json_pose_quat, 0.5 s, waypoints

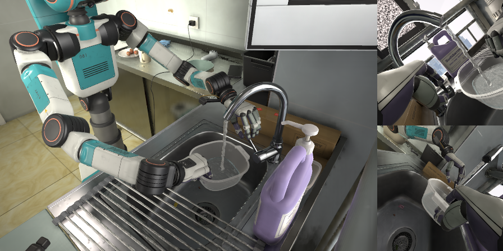R 663 -48 40, 4 36 -93, 13 92 36, 0, tips 15 41 121, 21 53 121, 5 49 122, -13 46 119, -27 59 107. L 709 145 108, 50 -18 -85, -80 29 -53, 28, tips 15 -26 122, 21 -69 123, 4 -69 123, -13 -69 120, -28 -71 108. Camera 983 -441 615, -54 60 -60, 76 65 -3
{"right": {"position": [0.663, -0.048, 0.040], "rotation": [0.007, 0.068, 0.981, 0.182], "gripper": 0.000, "thumb": [0.015, 0.041, 0.121], "index": [0.021, 0.053, 0.121], "middle": [0.005, 0.049, 0.122], "ring": [-0.013, 0.046, 0.119], "little": [-0.027, 0.059, 0.107]}, "left": {"position": [0.709, 0.145, 0.108], "rotation": [0.158, -0.554, 0.786, -0.224], "gripper": 0.028, "thumb": [0.015, -0.026, 0.122], "index": [0.021, -0.069, 0.123], "middle": [0.004, -0.069, 0.123], "ring": [-0.013, -0.069, 0.120], "little": [-0.028, -0.071, 0.108]}}

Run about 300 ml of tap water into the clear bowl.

{"right": {"position": [0.662, -0.048, 0.042], "rotation": [0.011, 0.067, 0.980, 0.187], "thumb": [0.016, 0.078, 0.097], "index": [0.019, 0.028, 0.108], "middle": [0.005, 0.036, 0.115], "ring": [-0.011, 0.041, 0.116], "little": [-0.026, 0.059, 0.107]}, "left": {"gripper": 0.026, "index": [0.020, -0.067, 0.122], "middle": [0.004, -0.068, 0.123], "ring": [-0.013, -0.068, 0.120]}}
